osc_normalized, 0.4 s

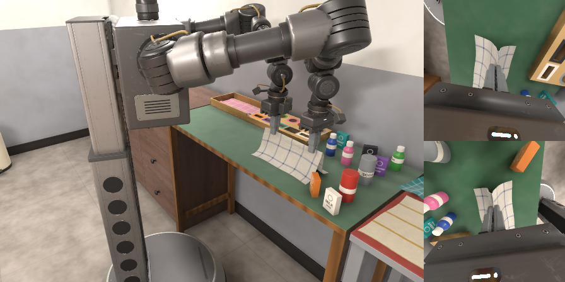R 517 -207 96, -1 0 -100, -92 -39 1, 2. L 455 -50 97, 0 0 -100, 92 39 0, 2. Base. Camera 18 -961 547, 20 87 -44, 97 -23 -2

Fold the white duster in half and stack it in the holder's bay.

[-0.002, 0.015, 0.250, 0.004, -0.003, -0.002, 1.00, 0.002, 0.018, 0.251, 0.000, 0.000, 0.000, 0.93, 0.000, 0.000, 0.000]
